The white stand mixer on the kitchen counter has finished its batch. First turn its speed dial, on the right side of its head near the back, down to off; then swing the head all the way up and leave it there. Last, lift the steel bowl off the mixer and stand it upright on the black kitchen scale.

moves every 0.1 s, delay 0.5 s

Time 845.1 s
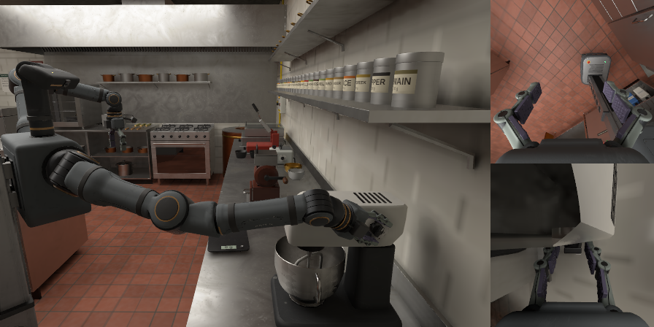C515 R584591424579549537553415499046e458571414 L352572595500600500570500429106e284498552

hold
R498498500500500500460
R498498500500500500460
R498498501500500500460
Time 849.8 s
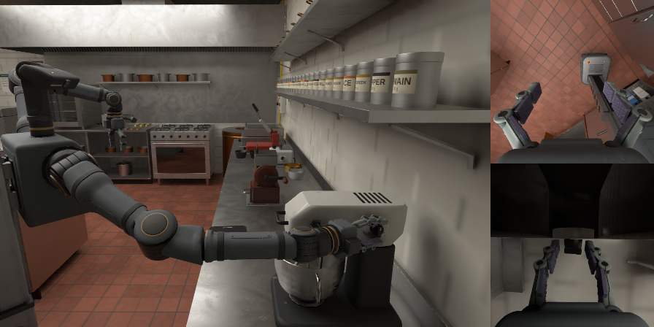C515 R584591424591508540509400500047e450582403 L352572595500600500570500429106e285498552

R502480486491502500497
R499471492488496502500
R495463499485491504500
R490459504484489506500
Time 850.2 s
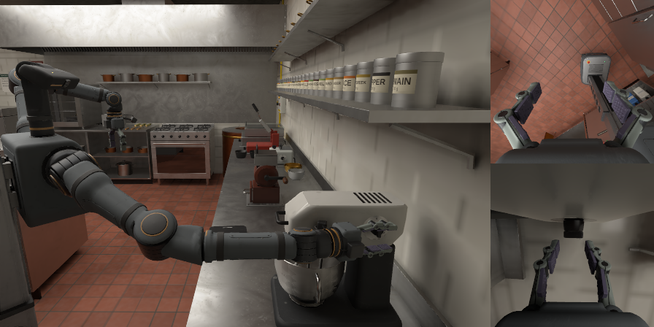C515 R587591414596508525509400500047e450581403 L352572595500600500570500429106e285498552

R486458511485489508500
R483458516486491510500
R480459522488494511497
R478461527489496511500
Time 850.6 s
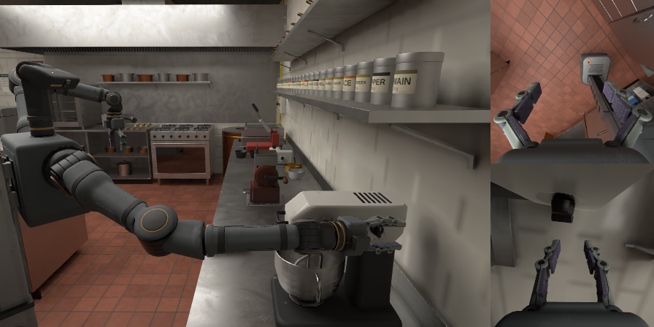C515 R587583411596513526510401513044e451577402 L352572595500600500570500429106e284498552

R476463533491499509500
R474466538492502508497
R473471543494505505500
R471476546495507503500
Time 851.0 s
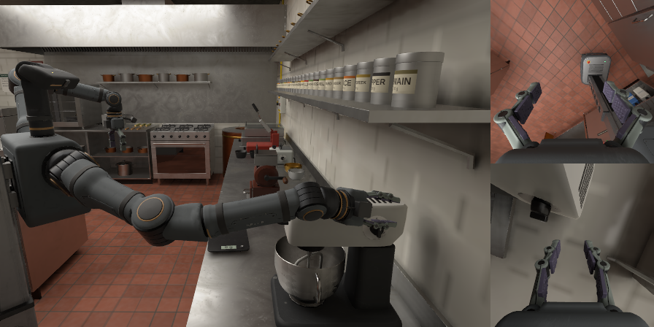C515 R583569416590528533518407530044e452570400 L352572595500600500570500429106e285498552

R469481549497508501500
R466486551498509499500
R463491552499509496497
R460497553500510494500
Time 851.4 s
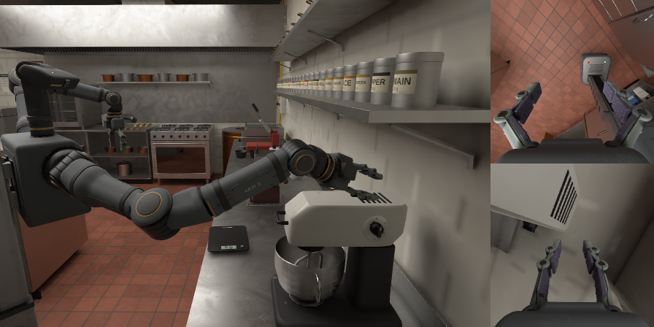C515 R575558429587541529528412539040e452568400 L352572595500600500570500429106e285498552

R457502551502510492500
R453507549504510491500
R450512543506509489500
R447516538508509488497
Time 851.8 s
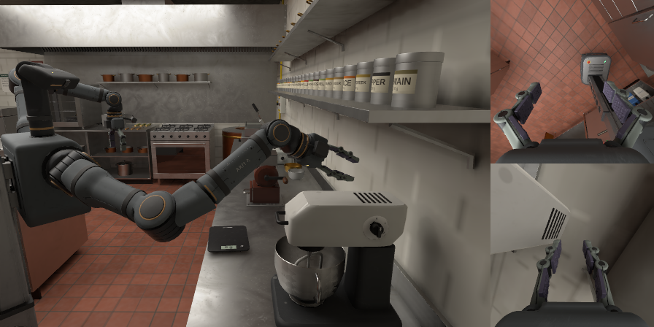C515 R565553446589541518532414539037e453571402 L352572595500600500570500429106e285498552

R444520530511509488500
R443524523513509488500
R444528512514509488500
R446532503514510489500
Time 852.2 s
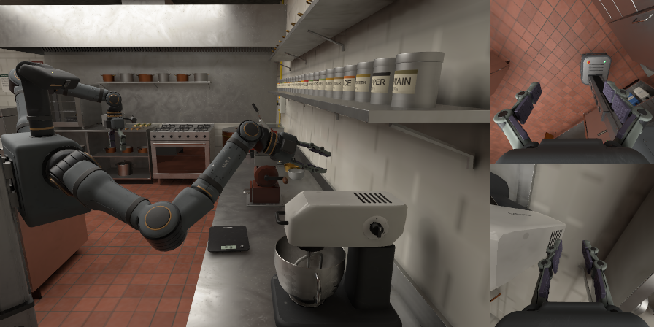C515 R550554463595531507527409533037e452580406 L352572595500600500570500429106e285498552

R450537492514511490500
R454541483514512490497
R461545472512513490500
R468548464509514490500
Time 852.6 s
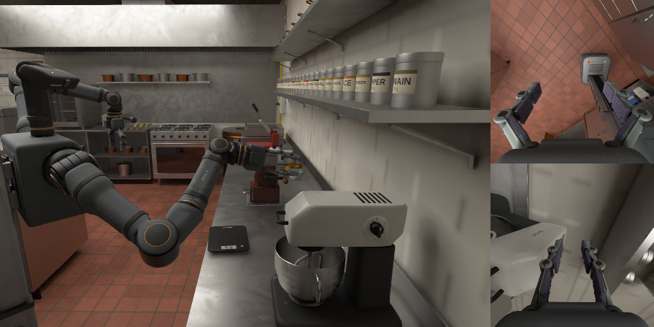C515 R532562473599515500515403518034e447593408 L352572595500600500570500429106e285498552

R476547459505515489497
R483544457501514489500
R489536462498512489500
R494527469496509491500
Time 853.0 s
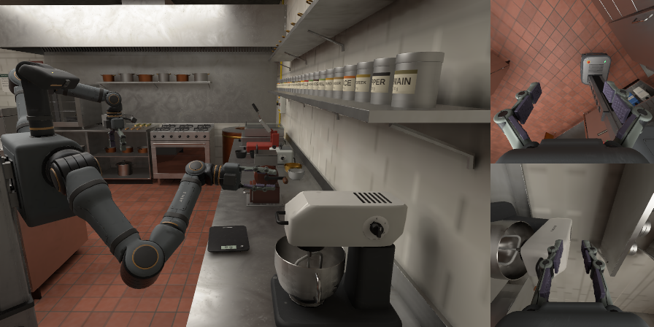C515 R515575469599503488503400500033e435605405 L352572595500600500570500429106e285498552

R497517481
R499508490
R499502496499501499500
hold
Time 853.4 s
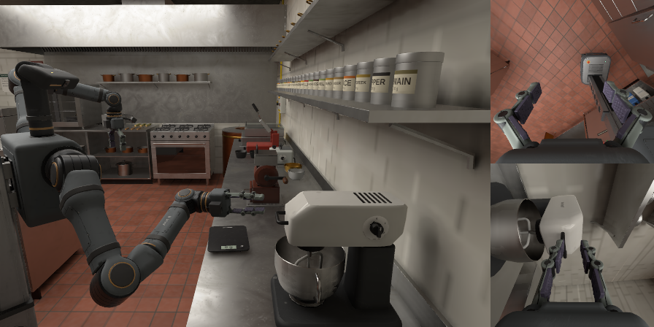C515 R508589456596490472489401496030e423610398 L352572595500600500570500429106e285498552

hold
hold
R506499496500500501500
R513498493
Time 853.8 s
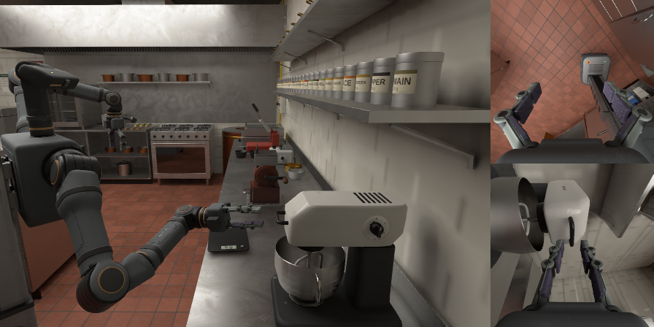C515 R508593451594485469484401500030e420610396 L352572595500600500570500429106e285498552

R521497490500501501500
R525496490
R525496490
R521495492
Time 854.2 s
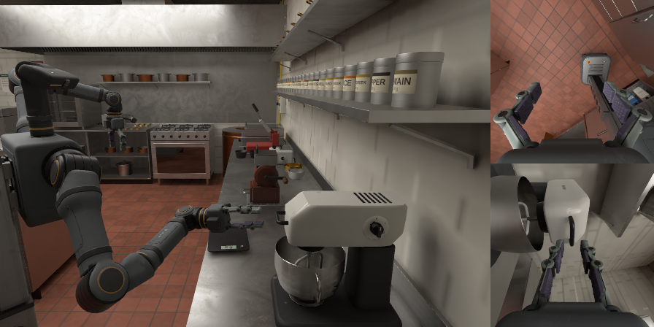C515 R508593451594485468484401500030e420609395 L352572595500600500570500429106e285498552

R515496494
R510497495
R505498497
hold
